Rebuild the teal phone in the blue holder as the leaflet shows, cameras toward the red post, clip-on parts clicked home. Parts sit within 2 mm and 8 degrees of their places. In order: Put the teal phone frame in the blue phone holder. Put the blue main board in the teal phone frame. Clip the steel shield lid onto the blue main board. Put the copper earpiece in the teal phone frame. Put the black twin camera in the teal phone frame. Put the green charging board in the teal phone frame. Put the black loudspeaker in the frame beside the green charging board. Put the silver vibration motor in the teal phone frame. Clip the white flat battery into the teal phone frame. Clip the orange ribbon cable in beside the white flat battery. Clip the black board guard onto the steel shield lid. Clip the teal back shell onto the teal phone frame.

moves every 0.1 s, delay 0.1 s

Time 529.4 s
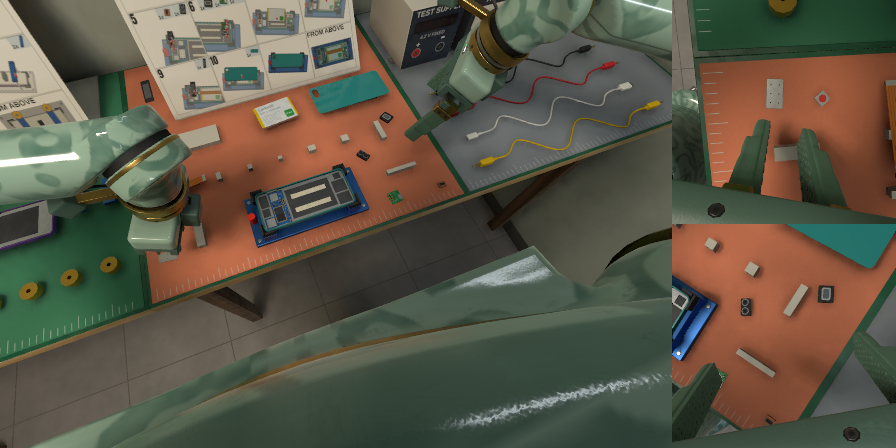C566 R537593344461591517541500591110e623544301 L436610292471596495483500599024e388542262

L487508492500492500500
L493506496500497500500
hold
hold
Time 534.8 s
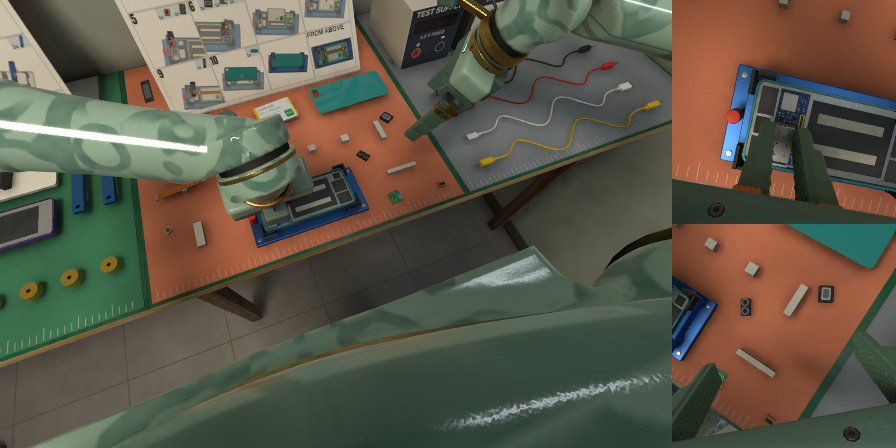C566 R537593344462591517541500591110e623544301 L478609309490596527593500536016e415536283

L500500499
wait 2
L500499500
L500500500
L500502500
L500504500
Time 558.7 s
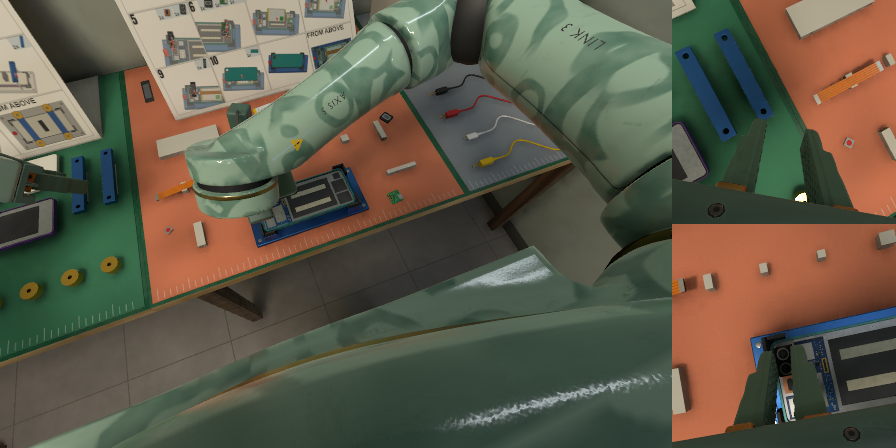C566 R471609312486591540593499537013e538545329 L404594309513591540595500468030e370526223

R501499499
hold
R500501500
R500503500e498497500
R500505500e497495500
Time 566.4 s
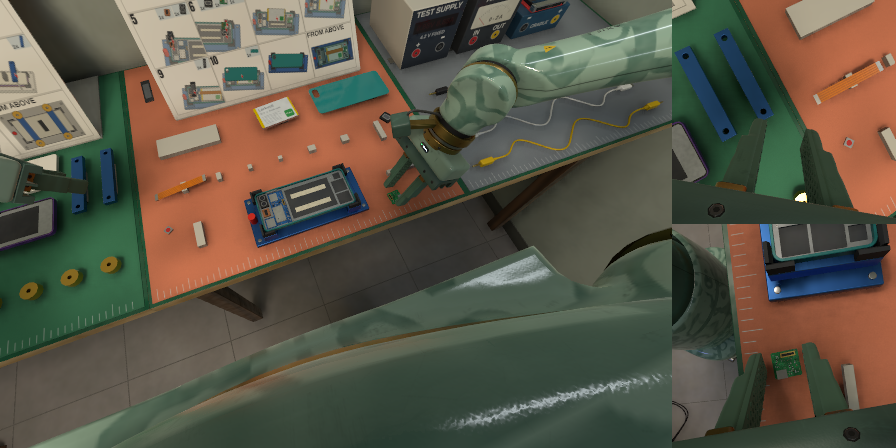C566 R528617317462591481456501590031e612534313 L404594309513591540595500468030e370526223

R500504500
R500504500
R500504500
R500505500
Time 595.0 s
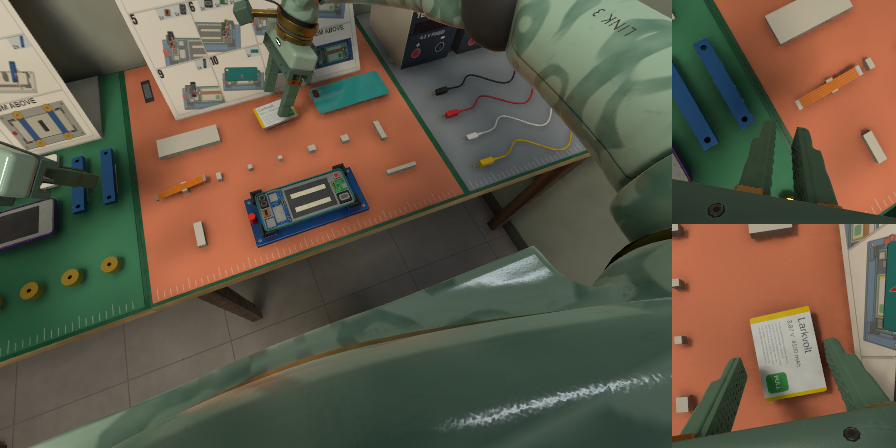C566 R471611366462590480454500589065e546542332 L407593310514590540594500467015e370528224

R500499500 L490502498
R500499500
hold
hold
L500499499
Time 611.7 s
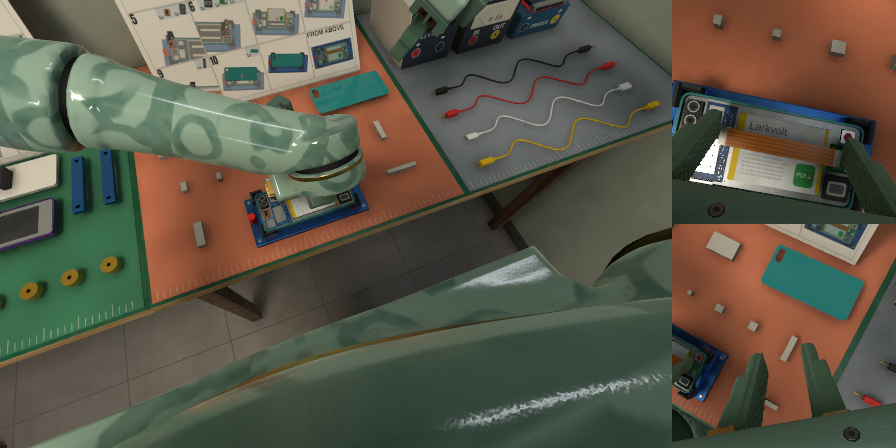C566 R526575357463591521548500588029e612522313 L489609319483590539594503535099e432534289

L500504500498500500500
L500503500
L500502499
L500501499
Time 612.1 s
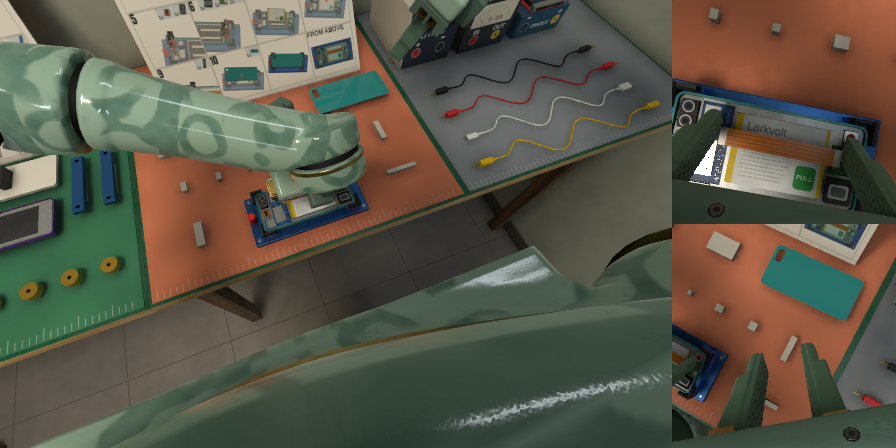C566 R526575357463591521548500588029e612522313 L490611319483591537593504535099e433535289

L500501500
hold
hold
hold
L500500500500499500510
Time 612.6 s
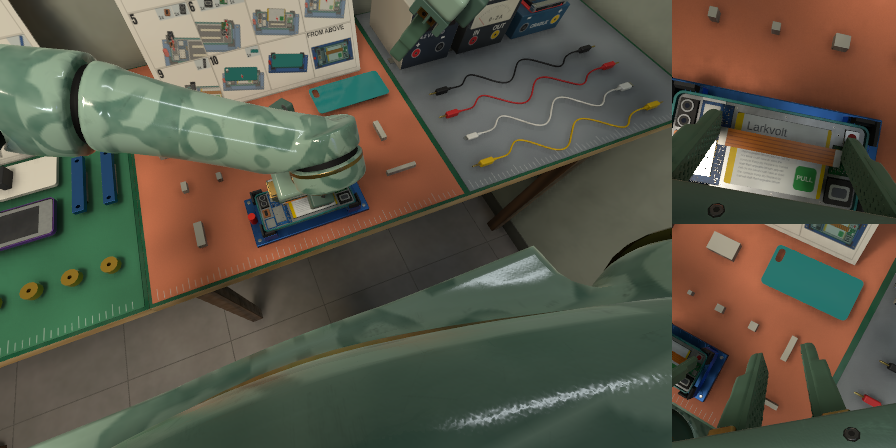C566 R526575357463591521548500588029e612522313 L490612319483591537594503535099e432535289

L500500500500499500505
hold
hold
L500498499
L500495499
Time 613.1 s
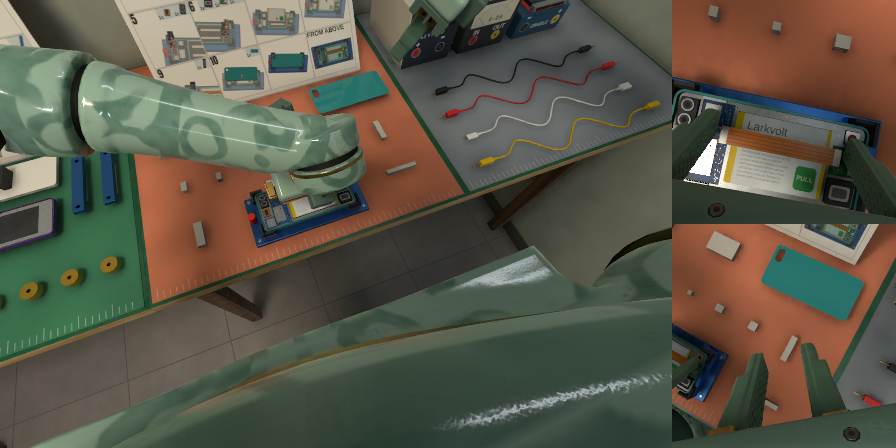C566 R526575357463591521548500588029e612522313 L490612319483591537593503536104e432535289

L500494500
hold
hold
L500500499
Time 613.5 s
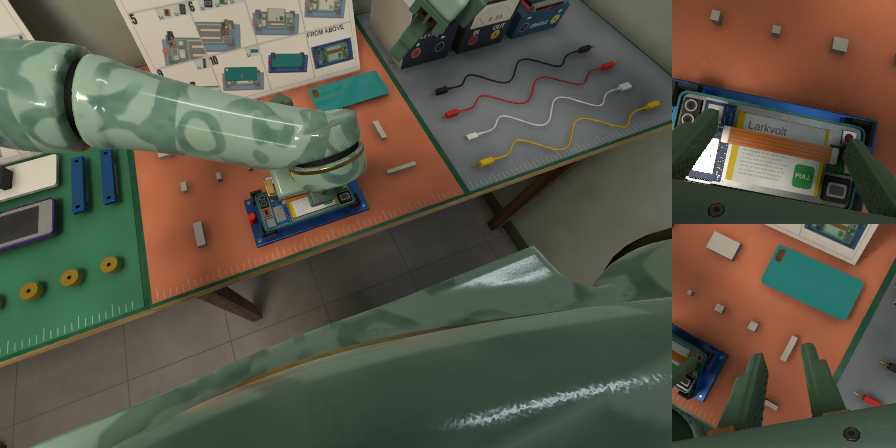C566 R526575357463591521548500588029e612522313 L490610319483591537593503536104e432534289

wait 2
L500499499500500500460
L500499499500500500460
L500499500500500500460
L500500500500500500460
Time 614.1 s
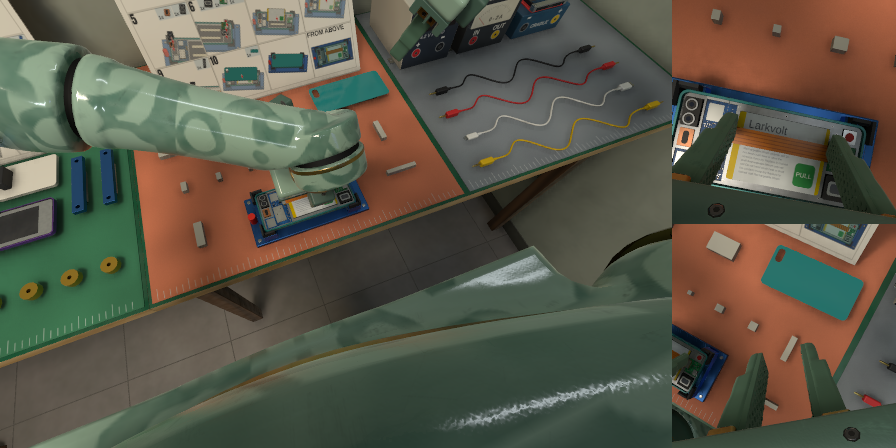C566 R526575357463591521548500588029e612522313 L490610319483591537593503536051e432534289

L500500499500500500460
L500500499500500500477
hold
hold
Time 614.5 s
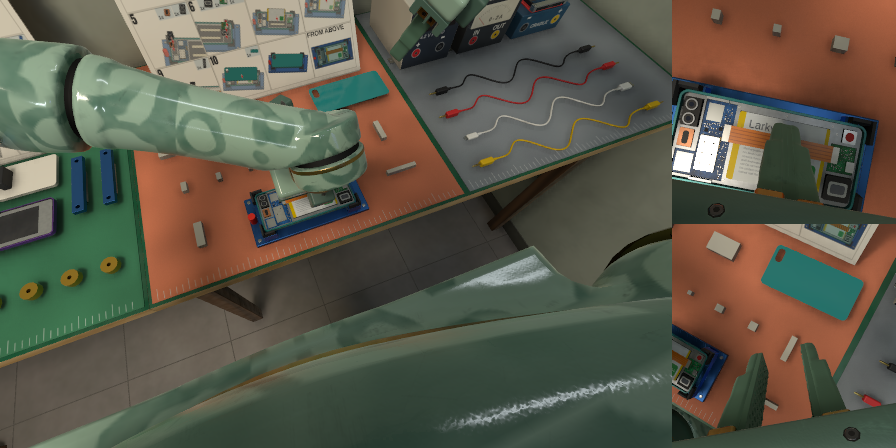C566 R526575357463591521548500588029e612522313 L490610319483591537593503536000e432534289

hold
hold
L500499499
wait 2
L501499499
hold
L500501499
L500504500
L500505500
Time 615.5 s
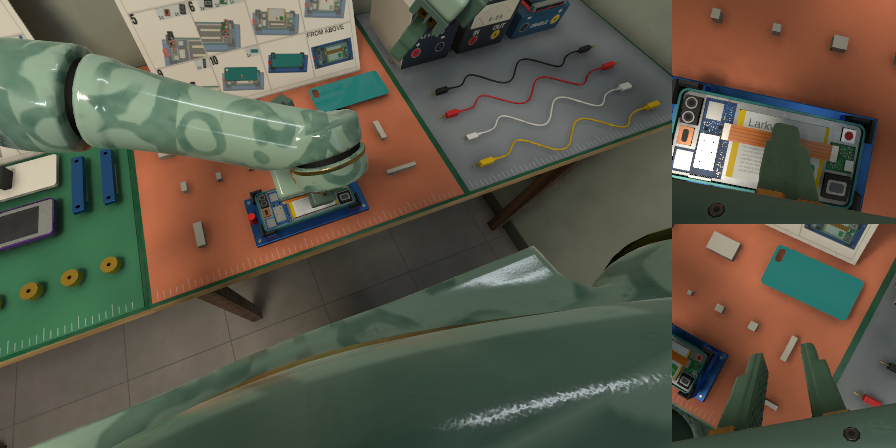C566 R526575357463591521548500588029e612522313 L490610319483591537593503536000e433535289

L500504500
L500505499
L500507499
L500509499
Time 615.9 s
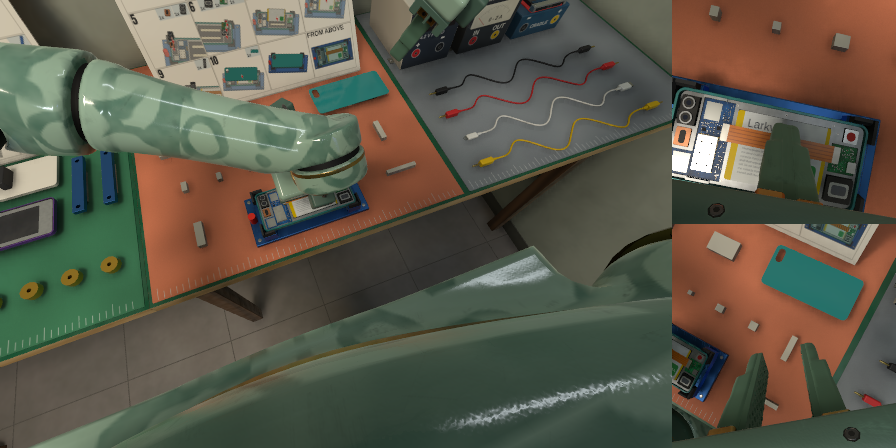C566 R526575357463591521548500588029e612522313 L490611319483591537593503536000e433535289

L500510500
hold
hold
L500507500
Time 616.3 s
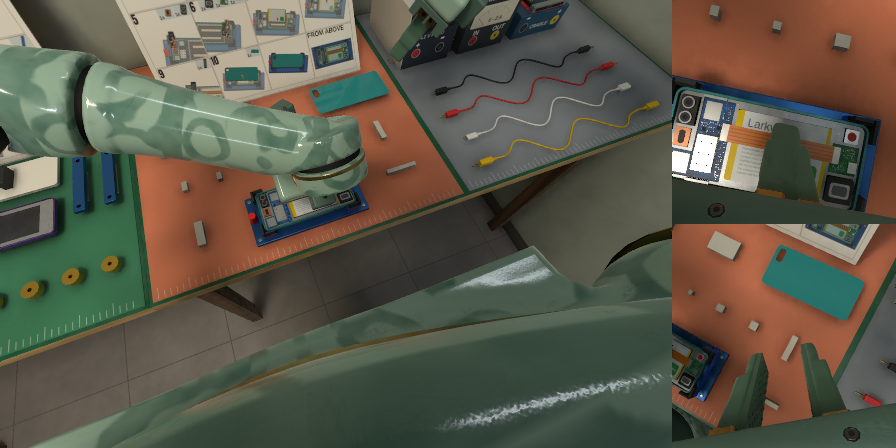C566 R526575357463591521548500588029e612522313 L490612319482591538593503536000e433535289

L500504500
L500500500
L499495500
L495489502
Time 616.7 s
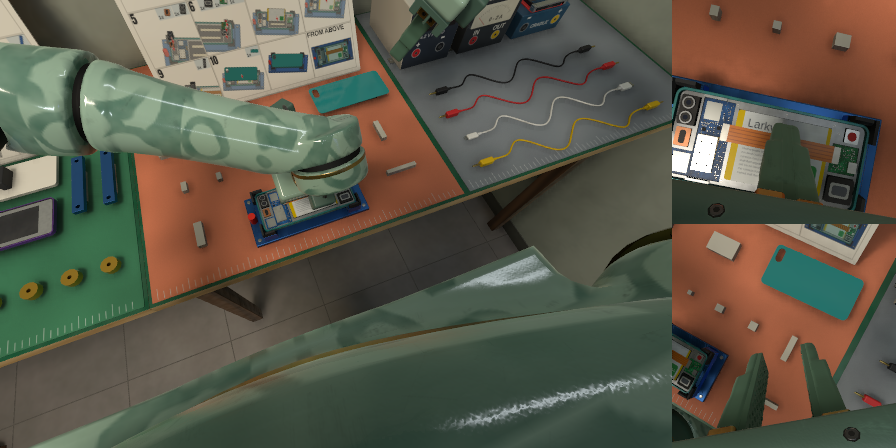C566 R526575357463591521548500588029e612522313 L490611319482591537593504536000e433535289

L489483506
L477479513501501500500
L467476519
L462475521501501500500
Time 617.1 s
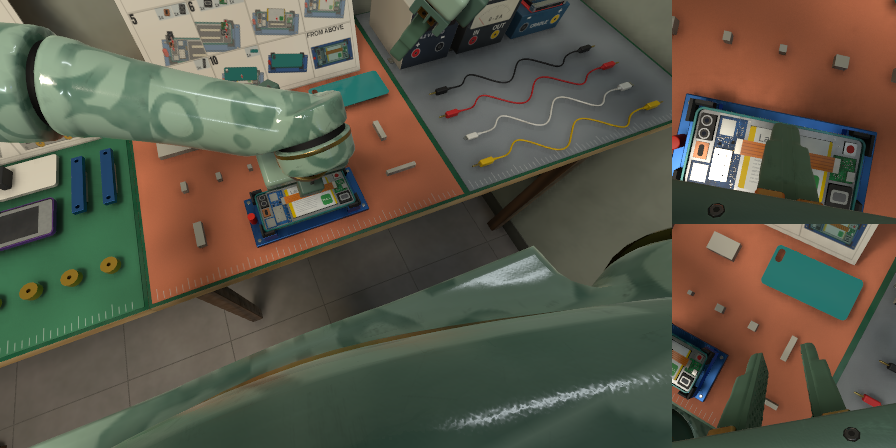C566 R526575357463590521548500588029e612522313 L482603323483591538594503535000e423528286

L461476522502500500510
L460476523502500500507
L460477523502501501512
L460478523502501501500
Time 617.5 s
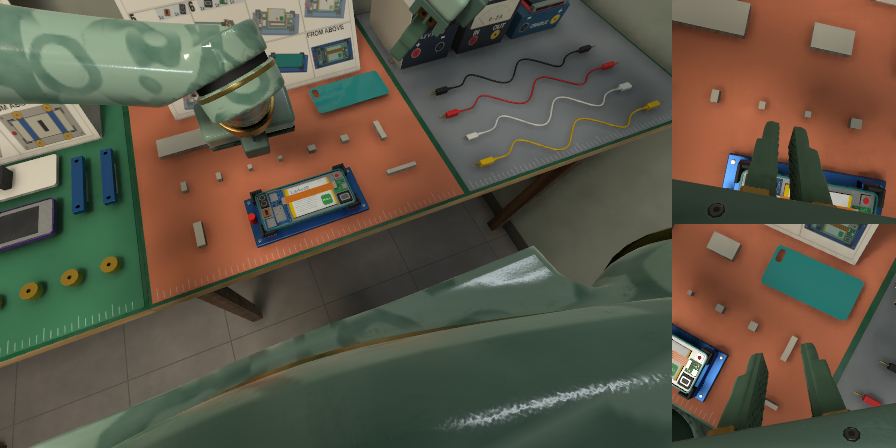C566 R526575357463591521548500588029e612522313 L465593333483590540594502534004e410522280

L459479524502501500508
L459480524502501500500
L459480524502500500509
L459479524502500500500
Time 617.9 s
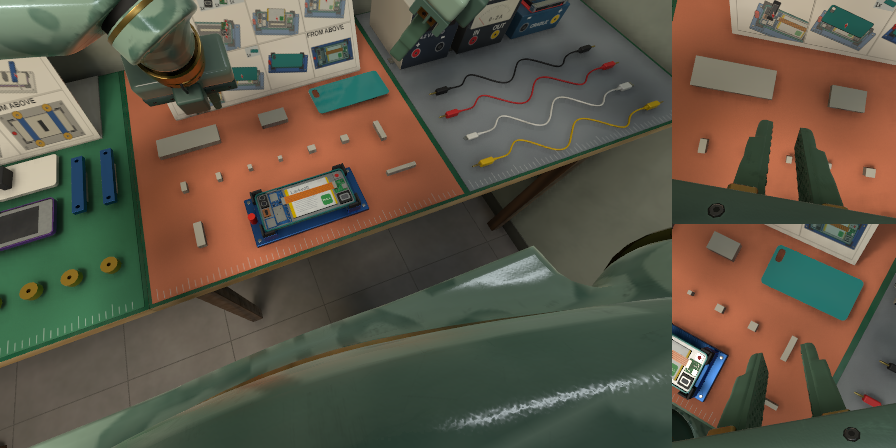C566 R526575357463591521548500588029e612522313 L447584343484589542594502533029e401519274

L459480523502501500508
L459481523502501500500
L459481524503501501509
L459480524
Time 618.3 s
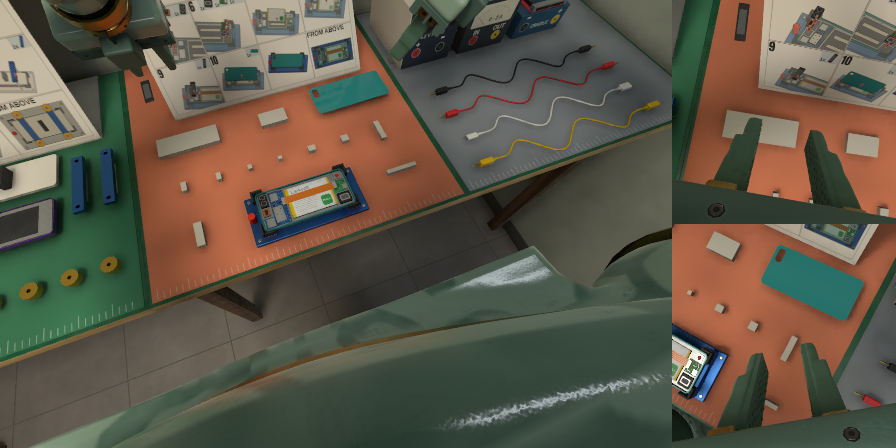C566 R526575357463591521548500588029e612522313 L429576354484588545595501532046e396518270

L458481524502500500505
L458482524502501500500
L459483523503501500500
L464486521
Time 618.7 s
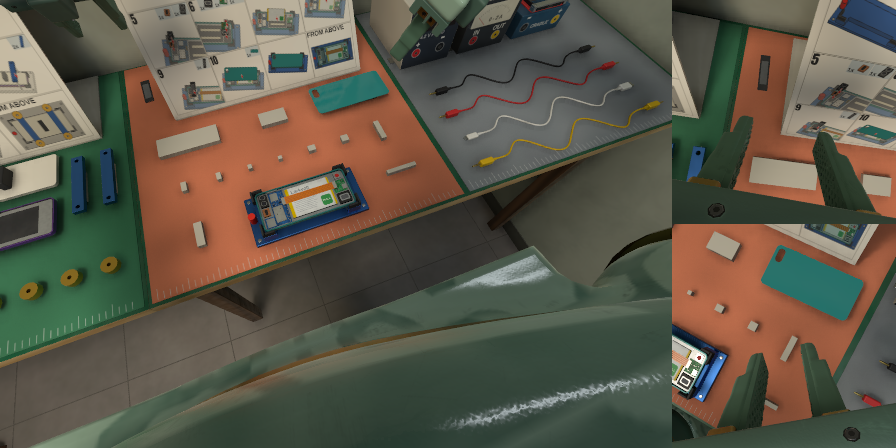C566 R526575357463591521548500587029e612522313 L410568364485587547595500531051e396518270

L471490517
L481495511501500501500
L489499507
L495500503
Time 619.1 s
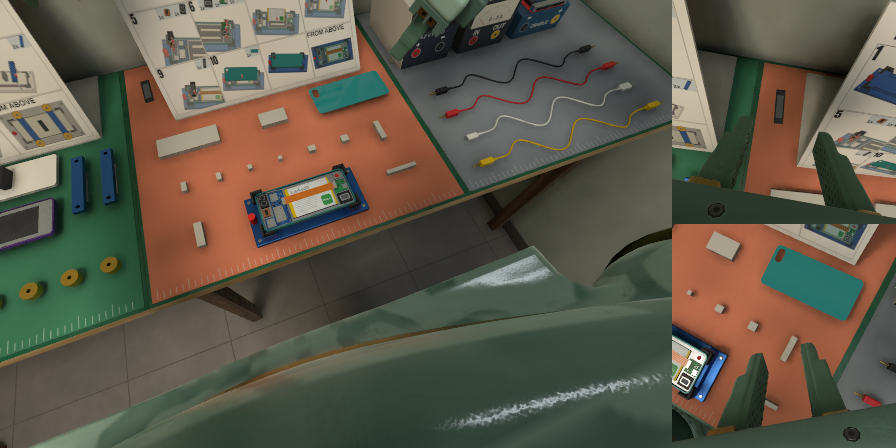C566 R526575357463591521548500587029e612522313 L399564371485586549595500530051e399519272

hold
hold
hold
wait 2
L501499499
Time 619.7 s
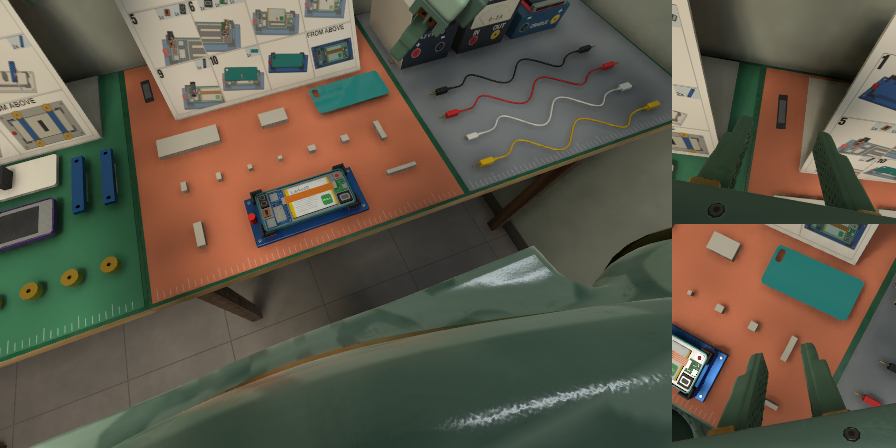C566 R526575357463591521548500588029e612522313 L398564371484586549595500530051e399520272

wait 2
L500499500
hold
R500502500e501505500 L500502500
R500508500e501517503 L500508500e498507501
R500516500e501528504 L500517500e494514502
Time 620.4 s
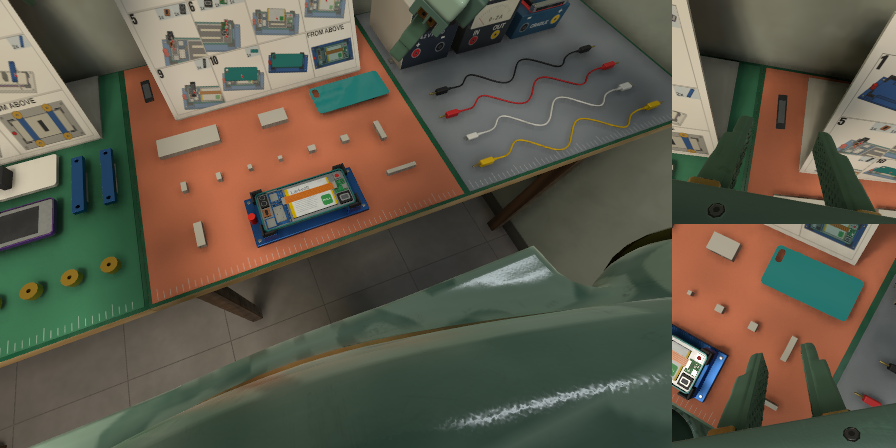C566 R526575357463591521548500588029e612525313 L398565371484586549595500530051e399521273

R500523501499500500500e501535505 L500524501499500499500e492521502
R500527501e501537505 L499528501e491525503
R500524499e501533505 L500524500e490523502
R500520499e501531504 L500520499e490522502
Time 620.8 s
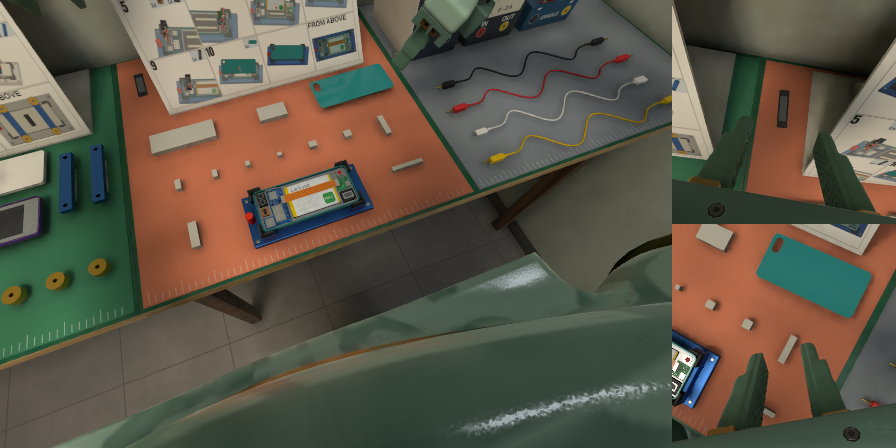C566 R528578353463591519548501588029e614531311 L399568368485586548595500530051e397522270

R500519499e500529504 L500518499e490521502
R500520500e500528505 L500519500e491521502
R500521500e500529504 L500521499e490522502
R500519499e501528504 L500518499e491521502
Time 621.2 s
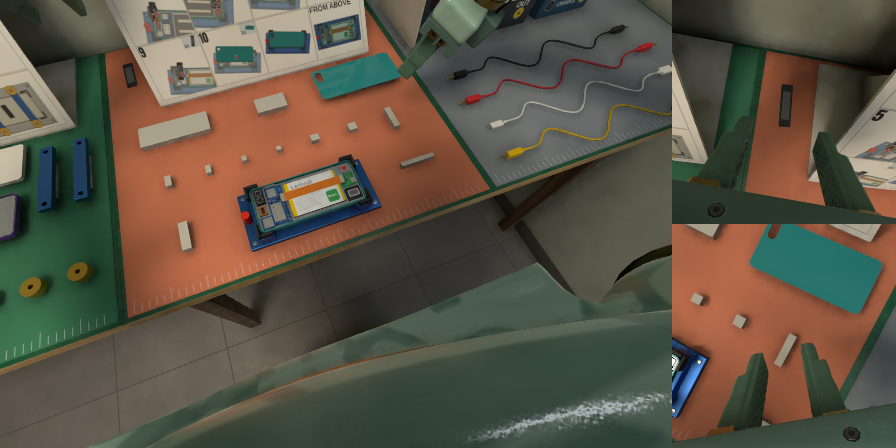C566 R529577349463591520548501588029e616535309 L401567363485586548595500530051e394522266

R501517498e501528504 L500516499e491520502
R501514499e500528504 L501513498e490519502
R500507499501500500500e500522504 L501506498501500501500e492514501
Re499511502 L500499498e496506500
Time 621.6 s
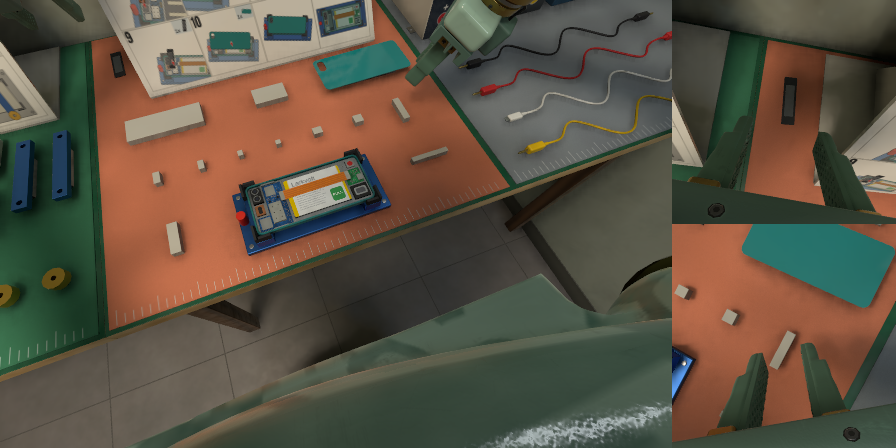C566 R531574344463591520548501588029e618536305 L403564358485586549595500530051e392520262

hold
R501500498
hold
hold
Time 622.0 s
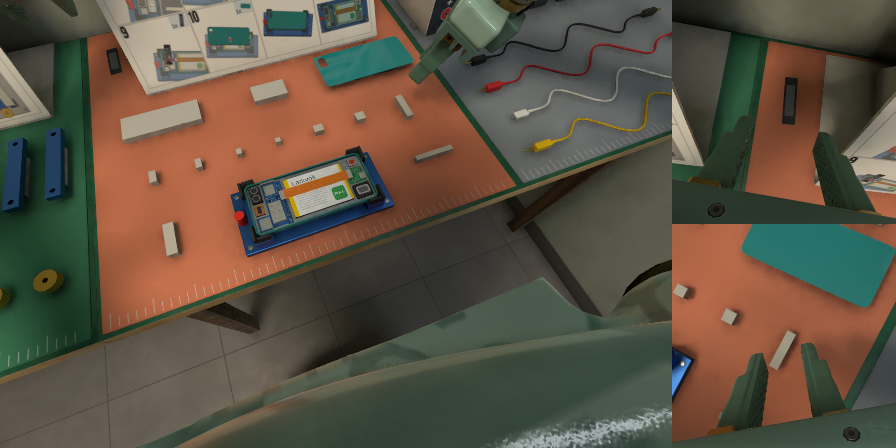C566 R532574343463590521548500588029e619537305 L403563358484586549595500531051e392520261

L500505502
L499511505
L497518509
L496522512
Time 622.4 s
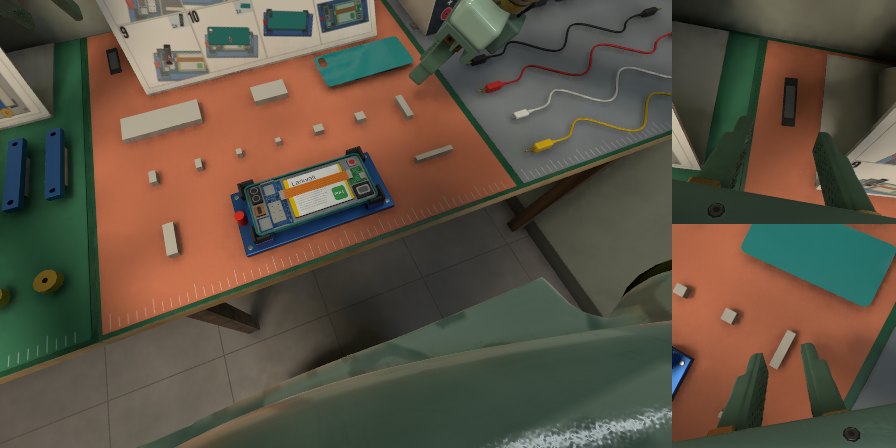C566 R532574343463590521548500588029e619537305 L403567360484586549595500530051e393522263

L496523513
L497523512
L496524512500500500500
L496523512
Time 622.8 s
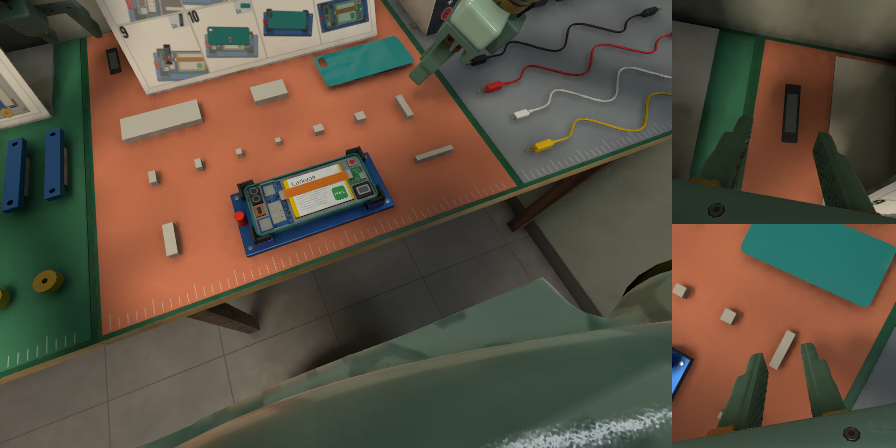C566 R532574343463590521548500588029e619536305 L401577365484586549595500530051e397529268

L497519511
L497515509
L498510505
L499506503
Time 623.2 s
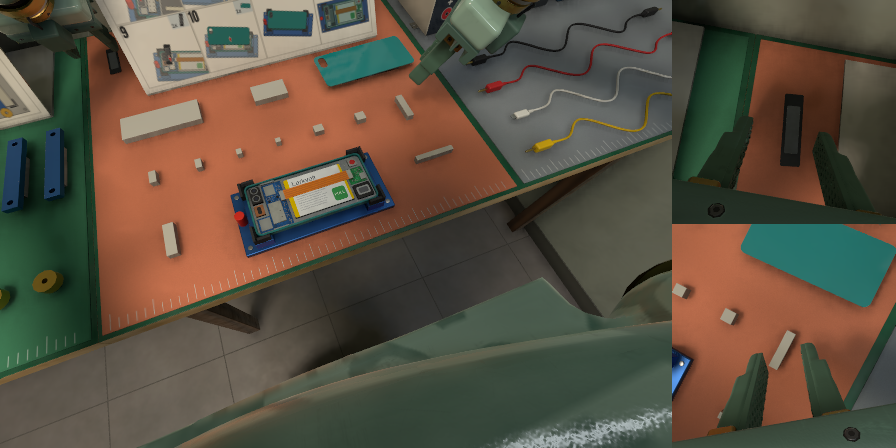C566 R532574343463590521548500588029e619536305 L399585370484586548595500531051e401533271

L500502501
hold
L500500499500500499500
hold
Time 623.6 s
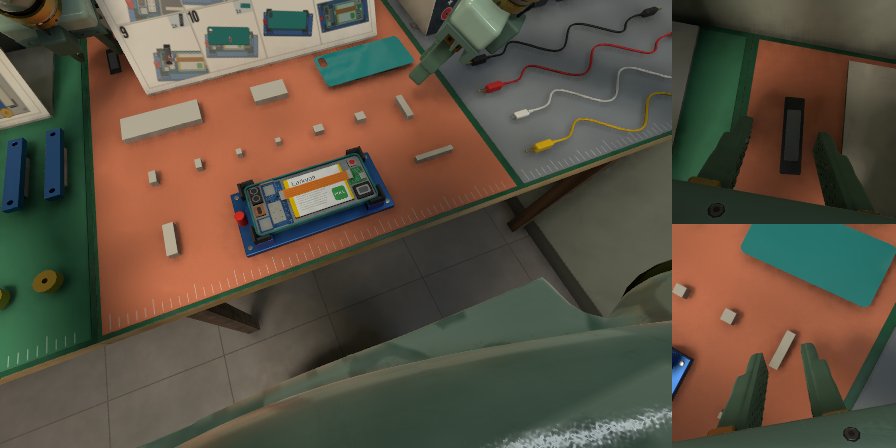C566 R532574343463590521548500588029e619536305 L399586370484586549595500530051e402534271

L500499499500500500500
L500499500500500500497
L499501501
L499503502500500501500
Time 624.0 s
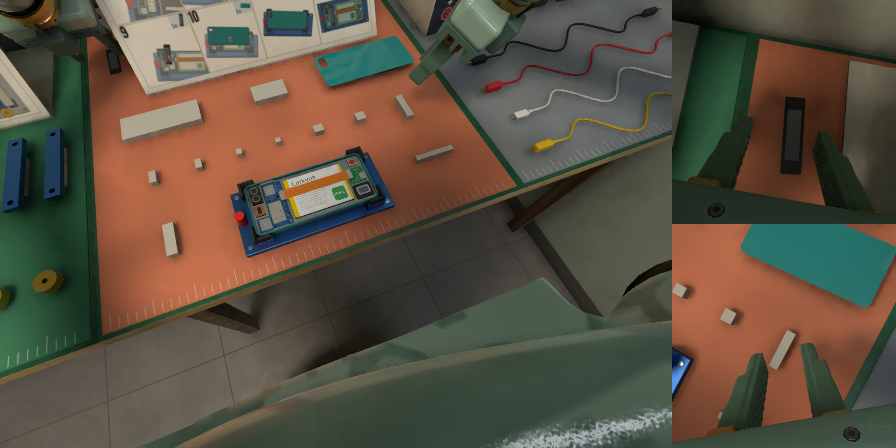C566 R532574343463590521548500588029e619536305 L399587370485586549595499530048e402534272

L498503503
L498503504
L499503503
L499503502
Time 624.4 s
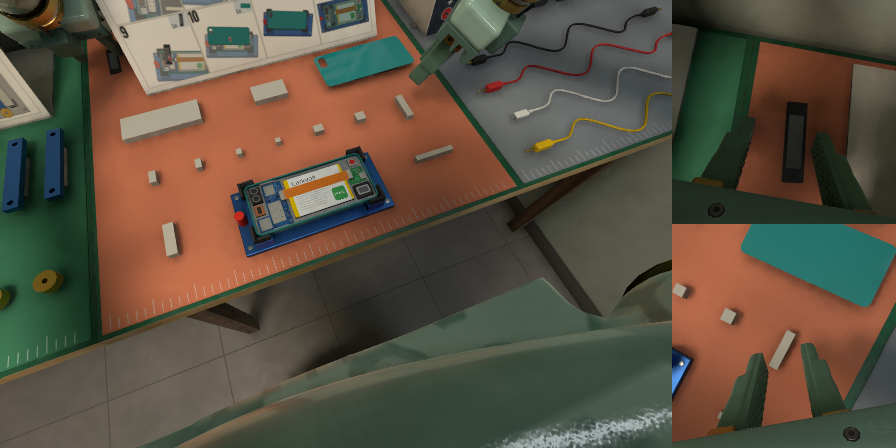C566 R532574343463590521548500588029e619537305 L398588372484586548595500530048e404535273

L499503502
L500504501
L500504500
L500504499
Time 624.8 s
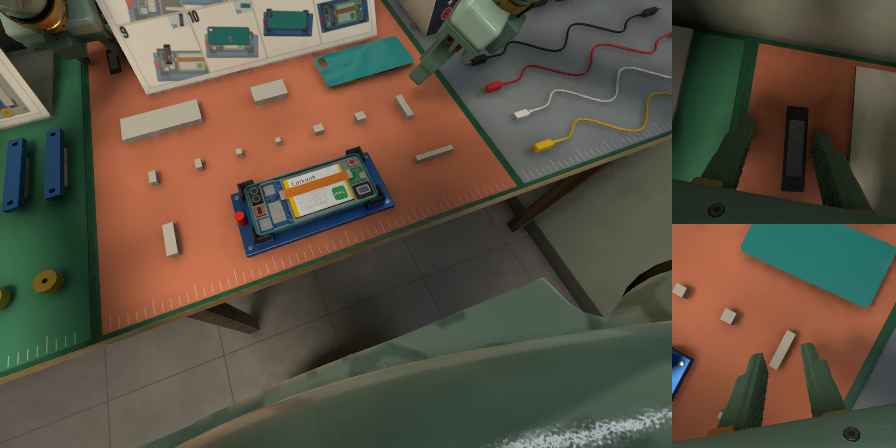C566 R532574343463590521548500588029e619536305 L398590373484586549595500530048e405536274

L500499499
hold
hold
hold
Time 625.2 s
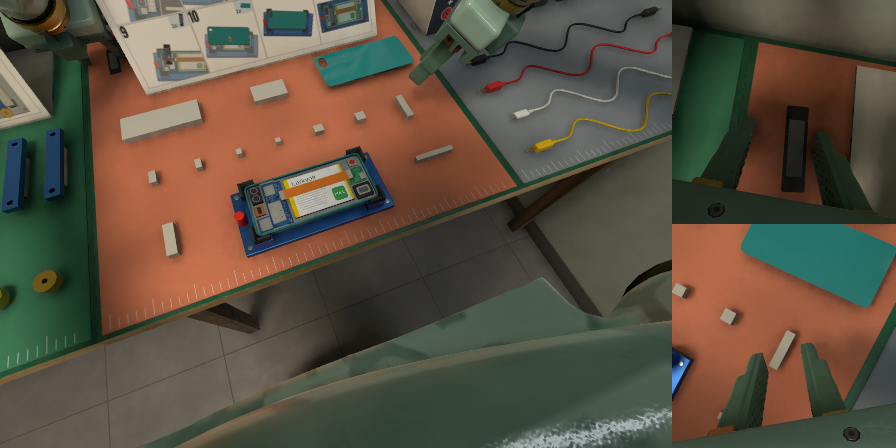C566 R532574343463590521548500588029e619537305 L398590372484586549595500530048e405536274

hold
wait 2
L500500500501500500466
hold
hold
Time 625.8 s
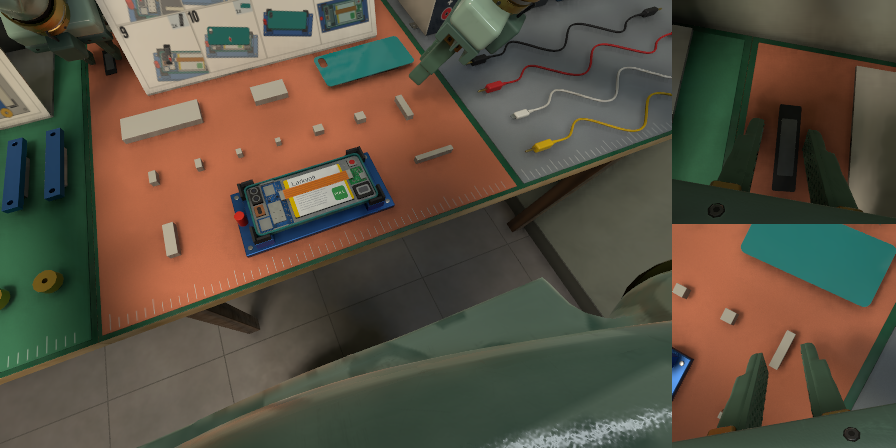C566 R532574343463590521548500588029e619537305 L398590373484586549595500530018e405536274

hold
hold
L500500500500500500495
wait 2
L500498499
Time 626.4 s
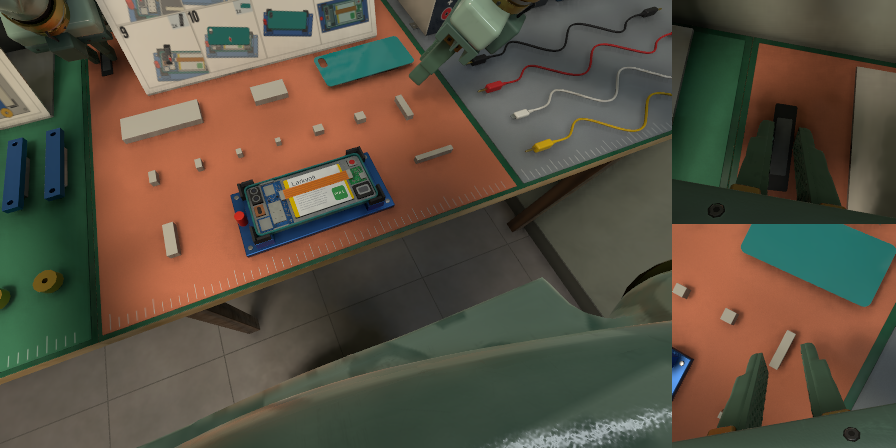C566 R532574343463590521548500588029e619537305 L398590373484586549595500531018e405536274

L500497499
L500494497501500498500
L501491495502500495500
L501487492502500495500
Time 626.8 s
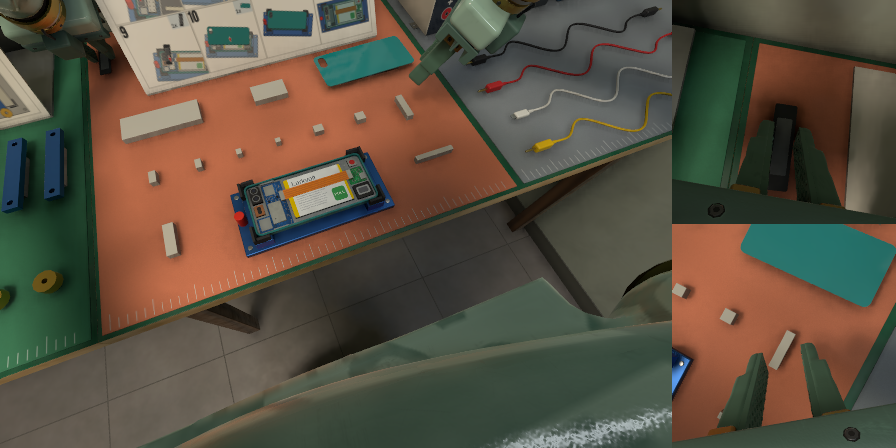C566 R532574343463590521548500588029e619536305 L398588372487585550595497531018e402536272

L501485491501501497500
L502484490
L502484490501501500500
L502484490
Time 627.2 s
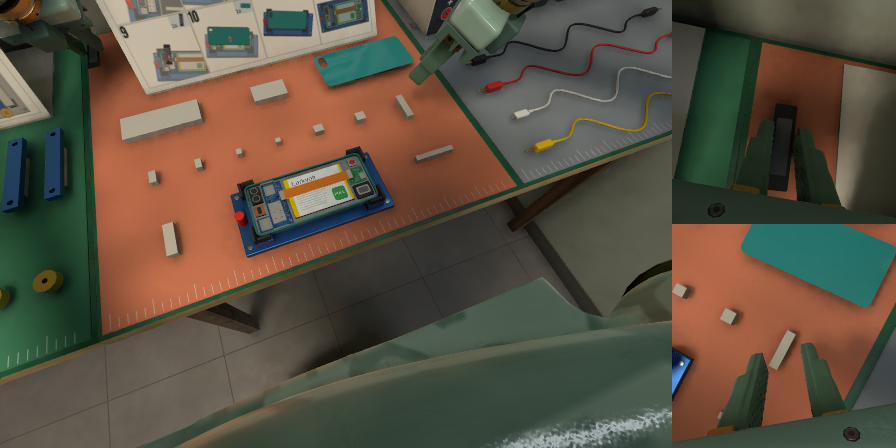C566 R532574343463590521548500588029e619537305 L399582368489585552595494529018e396532267

L503484490
L508488489
L515492486
L525495479
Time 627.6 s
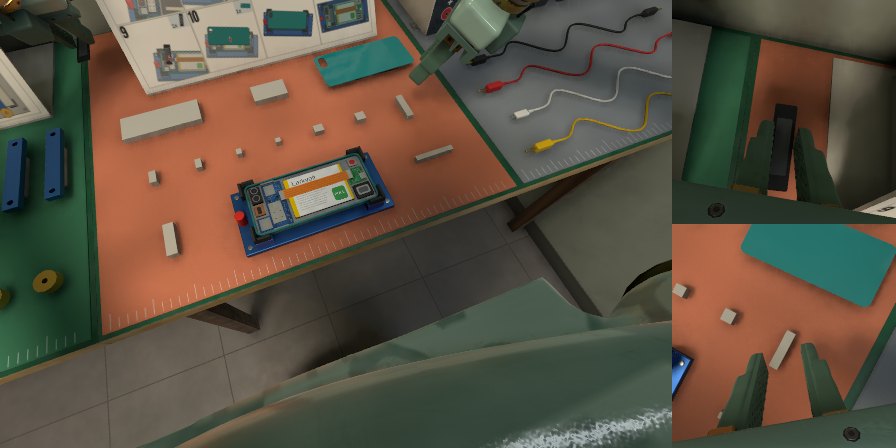C566 R532574343463590521548500588029e619536305 L402576363489584553595494529018e393529263

L532496473499500500500
L531497473
L527499477499500500500
L525500479
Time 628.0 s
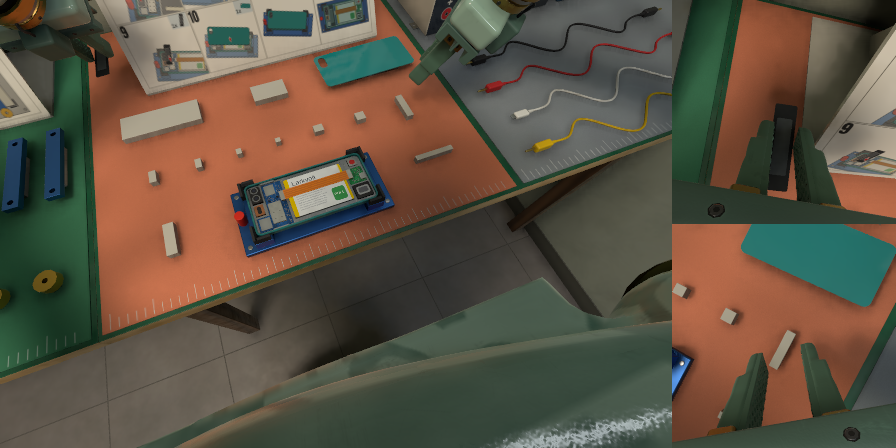C566 R532574343463590521548500588029e619537305 L415575352489585552595494529018e389527259

L525499479499500501500
L531499474
L537500469
L539501466499500500500
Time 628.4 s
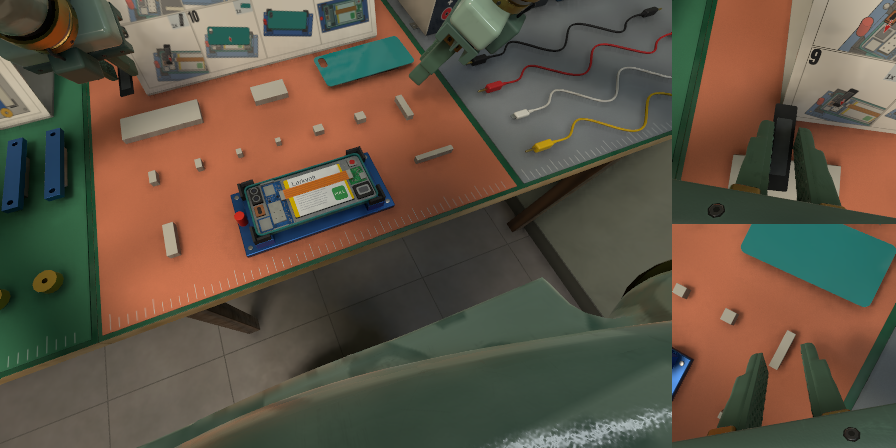C566 R532574343463590521548500588029e619537305 L429575341488585552595495529018e388525258

L540501466498500501500
L541501466
L541501466
L540502467499500500500
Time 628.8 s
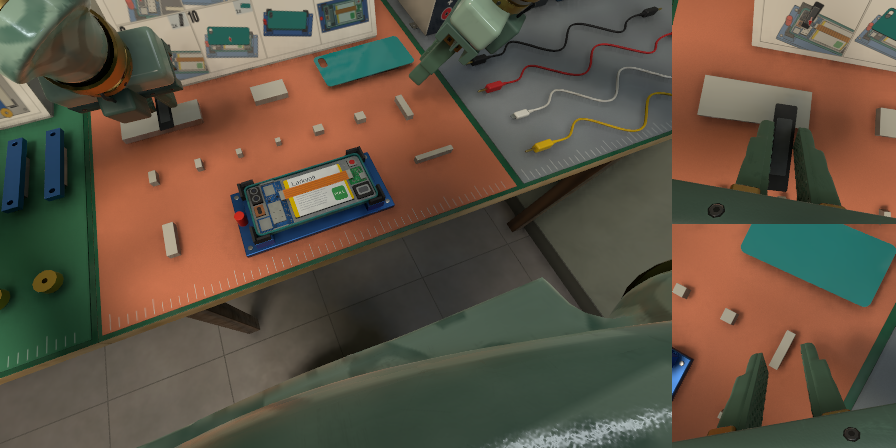C566 R532574343463590521548500588029e619537305 L446575327487585551595496529018e392522262

L540502467499499501500
L540502466e525489520
L541503466498500501500
L540504466
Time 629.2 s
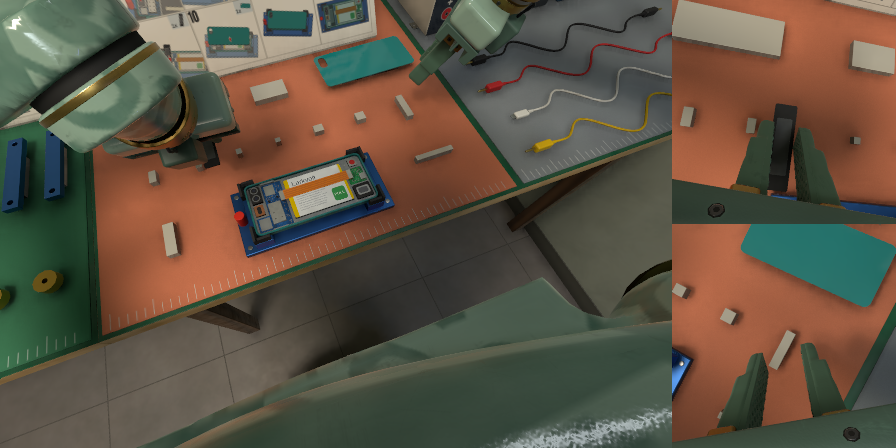C566 R532574343463590521548500588029e619537305 L464576312486585550595498530018e402518270

L539504468
L534504472
L528505477e532493514
L519505484e524492509
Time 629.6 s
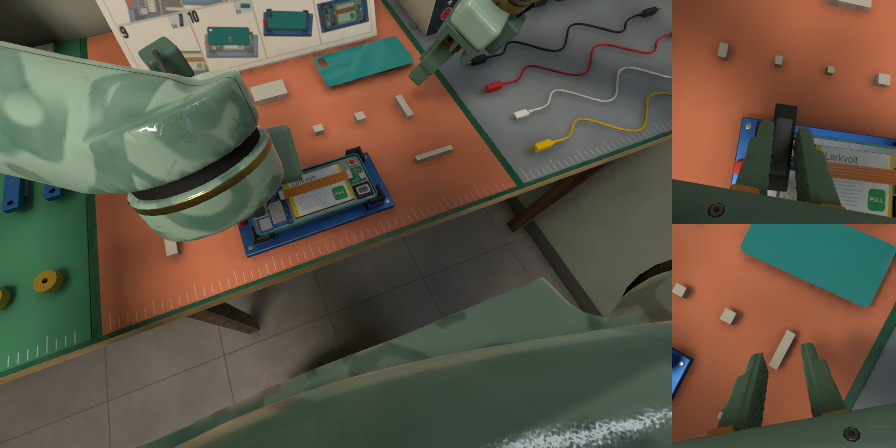C566 R532574343463590521548500588029e619537305 L479578300486586550595498530018e417516278

L510504490e514494504
L504503496499500500500e506499502
hold
hold
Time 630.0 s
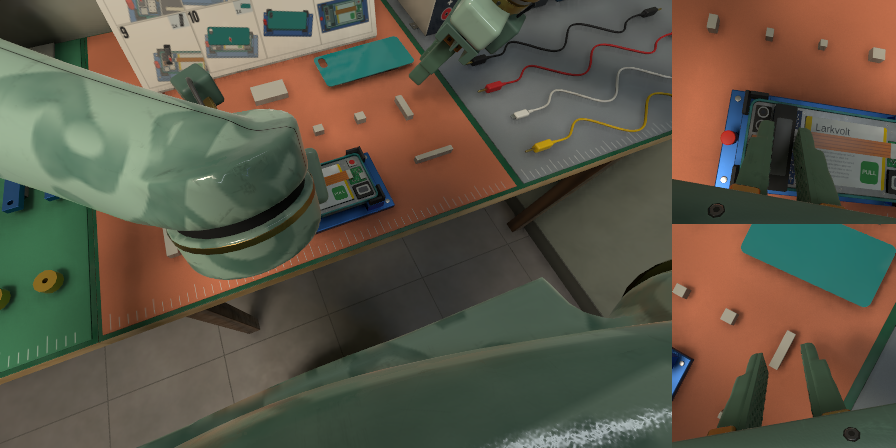C566 R532574343463590521548500588029e619537305 L482580298486586549595499530018e420514280

hold
L500501499500500499500
L500503500
L500504500500500499500
L500503500
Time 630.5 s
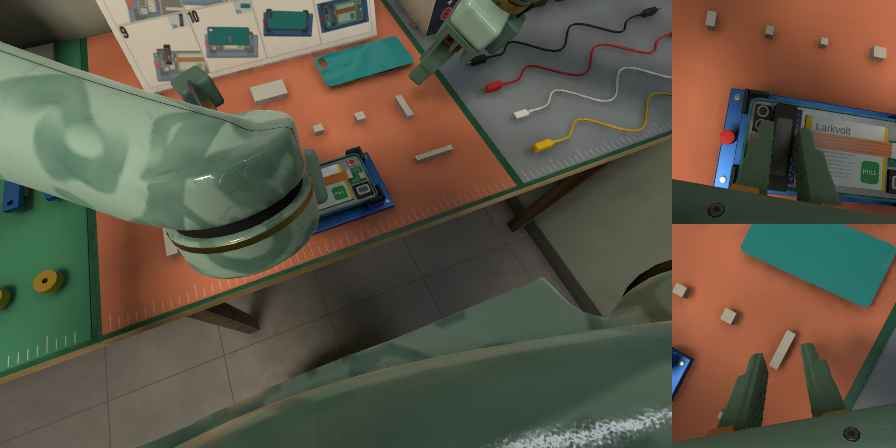C566 R532574343463590521548500588029e619537305 L482581298486586549595498530018e420516280

L500502500500500499500
L500501500
L500501500
L500501499
